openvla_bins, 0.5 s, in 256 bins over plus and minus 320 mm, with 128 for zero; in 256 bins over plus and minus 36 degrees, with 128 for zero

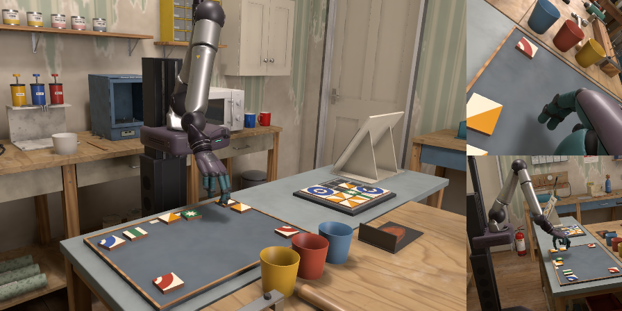R -49 122 1105, -2 97 22, 56 19 -80, 55, tips 15 12 125, 24 82 125, 6 82 125, -10 40 66, -21 40 59. Base. Camera 1311, 3 -97 -24

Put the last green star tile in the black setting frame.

112 135 123 129 129 128 145 128 128 128 128 128 128 128 128 128 128 128 128 128 128 128 128 128 128
